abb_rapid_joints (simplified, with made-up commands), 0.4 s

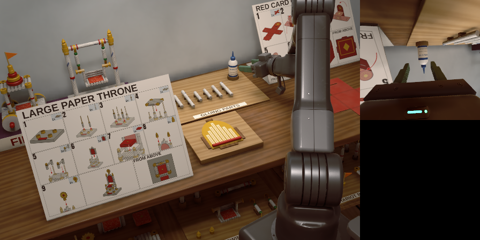R joints 40 56 69 99 46 58, 707 -322 864, 94 13 -31, -14 99 -1, 56. Torso joints 370. Base. Camera -441 573 1628, 73 -38 -56, -50 -86 -8
MoveAbsJ [39.8,55.8,68.7,98.8,45.6,58.3], v10, fine, tool0;
g_MoveTo 55.9;
Set_torso [370.1];
Set_base [0.0,0.0,0.0];

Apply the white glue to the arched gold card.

MoveAbsJ [39.4,56.1,69.0,99.8,44.4,58.0], v20, fine, tool0;
Set_base [-0.1,0.1,0.0];
